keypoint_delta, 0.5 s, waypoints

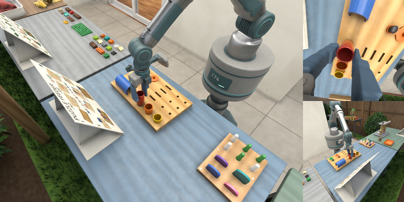R -31 635 557, 3 100 1, 75 -3 66, 41. Base. Camera 729, 1 78 63, 100 -1 0

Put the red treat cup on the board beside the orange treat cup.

R500512499506500505496501496 B500500500
